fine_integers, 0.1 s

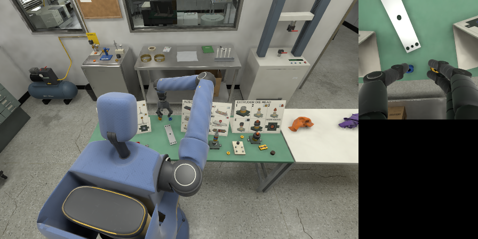R 788 129 889, -1 -1 -100, -8 100 -1, 45, tips 0 -35 177, 15 33 178, -15 33 178. Base. Camera -201 -302 2012, 64 19 -74, 25 -97 -3
78798,12864,88947,1231,-31285,86,4545,0,-3461,17676,1517,3344,17811,-1517,3324,17773,0,0,0

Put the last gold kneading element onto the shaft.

80721,17112,86600,2021,-31357,9,4527,0,-3460,17673,1517,3355,17805,-1517,3335,17767,4,6,1
